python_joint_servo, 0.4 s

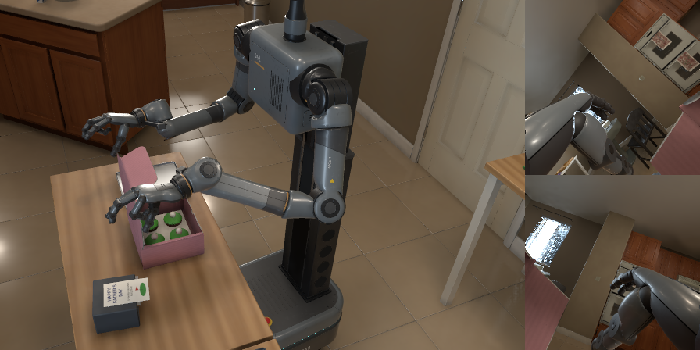R joints -9 20 -14 110 -33 -14 66, 599 -212 233, 75 25 -62, 66 -15 74, 88, tips 17 -6 123, 28 98 125, 6 99 124, -13 40 66. L joints 8 29 -21 113 -24 -46 47, 642 228 281, 66 11 -75, -75 2 -66, 87, tips 17 5 124, 28 -98 125, 6 -99 124, -13 -40 66. Torso joints 747. Base. Camera 850 1164 1129, -42 -68 -60, -87 49 5
right.servo_j([-0.152, 0.348, -0.252, 1.926, -0.573, -0.252, 1.144])
right.gripper.move(0.088)
right.move_thumb(0.017, -0.006, 0.123)
right.move_index(0.028, 0.098, 0.125)
right.move_middle(0.006, 0.099, 0.124)
right.move_ring(-0.013, 0.040, 0.066)
left.servo_j([0.132, 0.500, -0.364, 1.969, -0.411, -0.799, 0.821])
left.gripper.move(0.087)
left.move_thumb(0.017, 0.005, 0.124)
left.move_index(0.028, -0.098, 0.125)
left.move_middle(0.006, -0.099, 0.124)
left.move_ring(-0.013, -0.040, 0.066)
torso.move(0.747)
base.move(0.000, 0.000, 0.000)

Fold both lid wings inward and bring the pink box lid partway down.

right.move_ring(-0.013, 0.040, 0.067)
left.servo_j([0.157, 0.675, -0.346, 1.865, 0.043, -0.528, 0.735])
left.move_thumb(0.017, 0.005, 0.123)
left.move_index(0.029, -0.098, 0.125)
left.move_middle(0.006, -0.098, 0.124)
left.move_ring(-0.013, -0.040, 0.067)
